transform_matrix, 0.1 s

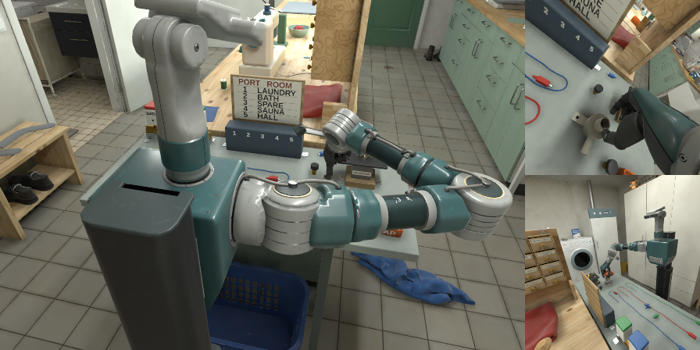R 501 -223 964, 1 0 -100, 100 1 1, 20, tips 15 22 124, 15 71 125, 6 44 73, -10 40 65, -22 39 58. Base. Camera -380 -223 1558, 80 18 -58, 22 -97 0
matrix: -0.007 1.000 0.007 0.501 1.000 0.007 -0.001 -0.223 -0.001 0.007 -1.000 0.964; gripper: 0.020; thumb: 0.015 0.022 0.124; index: 0.015 0.071 0.125; middle: 0.006 0.044 0.073; ring: -0.010 0.040 0.065; little: -0.022 0.039 0.058
base: 0.000 0.000 0.000

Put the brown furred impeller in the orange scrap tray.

matrix: 0.123 0.992 0.006 0.510 0.992 -0.123 -0.001 -0.232 -0.001 0.006 -1.000 0.989; gripper: 0.016; thumb: 0.015 0.026 0.124; index: 0.015 0.068 0.125; middle: 0.006 0.044 0.074; ring: -0.010 0.040 0.066; little: -0.022 0.039 0.059
